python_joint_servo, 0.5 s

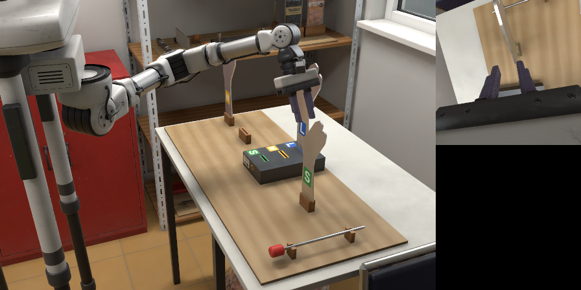R joints -53 90 71 91 77 87 41, 808 -2 276, 16 -39 -91, -98 -18 -10, 30. Torso joints 664. Base. Camera 376 -1142 827, 14 87 -47, 98 -18 -3
arm.servo_j([-0.926, 1.579, 1.234, 1.591, 1.349, 1.522, 0.717])
arm.gripper.move(0.030)
torso.move(0.664)
base.move(0.000, 0.000, 0.000)

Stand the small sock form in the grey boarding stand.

arm.servo_j([-0.907, 1.536, 1.240, 1.556, 1.288, 1.538, 0.715])
